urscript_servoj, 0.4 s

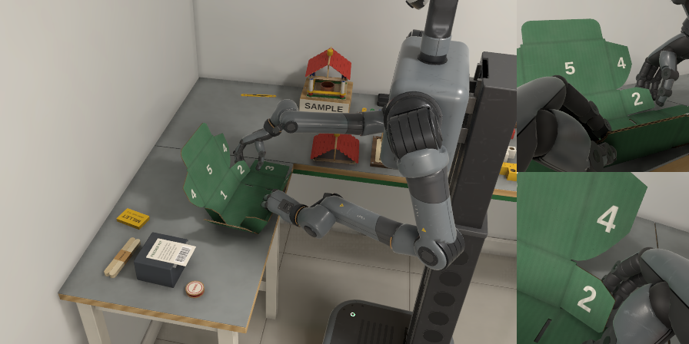R joints 2 17 -19 99 20 -53 29, 561 -156 44, 1 37 -93, 100 -3 0, 48, tips 17 15 124, 27 80 125, 6 79 125, -15 79 121. L joints -26 11 -36 107 15 -5 14, 421 1 41, 36 -63 -69, -88 2 -48, 0, tips 17 -41 122, 24 -54 124, 6 -54 124, -13 -54 120. Torso joints 754. Base. Camera 83 1265 1152, 24 -76 -61, -96 -30 -1
servoj([0.0433, 0.3034, -0.3293, 1.7209, 0.3560, -0.9247, 0.5121]) # right
rq_move(128) # right
set_thumb([0.017, 0.015, 0.124]) # right
set_index([0.027, 0.080, 0.125]) # right
set_middle([0.006, 0.079, 0.125]) # right
set_ring([-0.015, 0.079, 0.121]) # right
servoj([-0.4512, 0.1981, -0.6321, 1.8589, 0.2634, -0.0853, 0.2499]) # left
rq_move(255) # left
set_thumb([0.017, -0.041, 0.122]) # left
set_index([0.024, -0.054, 0.124]) # left
set_middle([0.006, -0.054, 0.124]) # left
set_ring([-0.013, -0.054, 0.120]) # left
set_torso([0.754])
set_base([0.000, 0.000, 0.0000])

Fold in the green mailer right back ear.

servoj([0.0126, 0.2522, -0.3785, 1.8129, 0.2509, -0.9931, 0.5806]) # right
rq_move(130) # right
set_index([0.026, 0.077, 0.125]) # right
set_ring([-0.016, 0.079, 0.121]) # right
servoj([-0.4420, 0.1885, -0.6240, 1.8517, 0.2665, -0.1173, 0.2587]) # left
set_thumb([0.021, -0.069, 0.107]) # left
set_index([0.023, -0.037, 0.115]) # left
set_middle([0.006, -0.045, 0.119]) # left
set_ring([-0.013, -0.050, 0.119]) # left
